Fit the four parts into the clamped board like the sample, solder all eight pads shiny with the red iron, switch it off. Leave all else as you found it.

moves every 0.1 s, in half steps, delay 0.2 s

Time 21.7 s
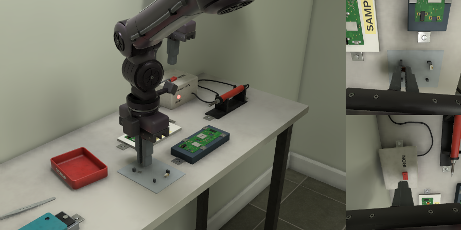C527 R501607541495600505576507435000e570507558 L487633457500600500571500430008e520522404

L558490540500434500500
L563498543500430500500e506522518
L560498543500430500500
L560498543498430499500
L561500542500428500500
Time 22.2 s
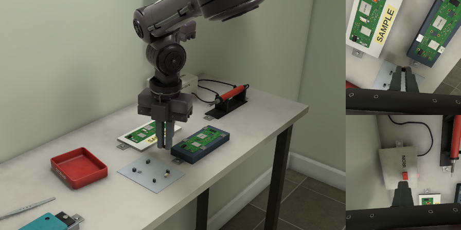C527 R501607541495600505576507435000e570507558 L500628466499600500597501474008e521525403

L562498544500428500500
L560498543501430498500
L560498543500430500500
L560500541500432500500
L549504532500444500500e512520531
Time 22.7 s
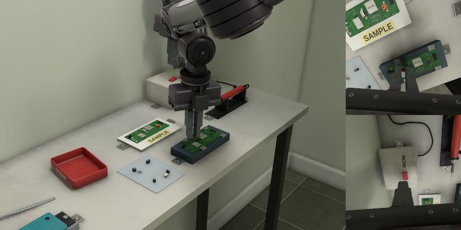C527 R501607542495600505576507435000e570507558 L516628478500600500591500541008e525533409

L533508520500462500500
L515508509500480500500
L508506502
L503504499
hold
